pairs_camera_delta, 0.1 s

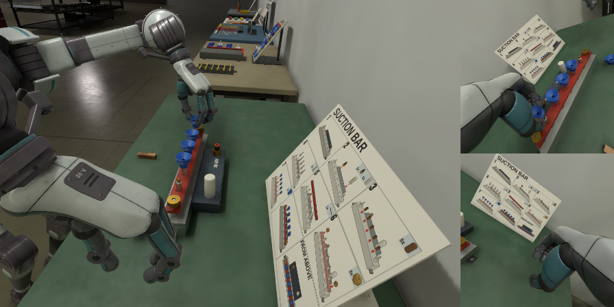R -131 143 344, -5 84 54, 100 7 -2, 38, tips 21 29 153, 34 87 155, 9 87 154. L -109 -113 809, -5 83 55, -83 -34 44, 26, tips 22 -34 153, 34 -79 154, 8 -84 154. Base. Camera 497, 5 -84 -54

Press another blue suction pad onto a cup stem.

R: position x=+0 y=+0 z=+0 thumb thumb_x=+0 thumb_y=+0 thumb_z=+0 index index_x=+0 index_y=+0 index_z=+0 middle middle_x=+0 middle_y=+0 middle_z=+0 | L: position x=+0 y=+1 z=+1 grip=-15 thumb thumb_x=+1 thumb_y=-14 thumb_z=-4 index index_x=-1 index_y=+5 index_z=-1 middle middle_x=+0 middle_y=+9 middle_z=-3 | base forward=+0 left=+0 turn_left=+0.0
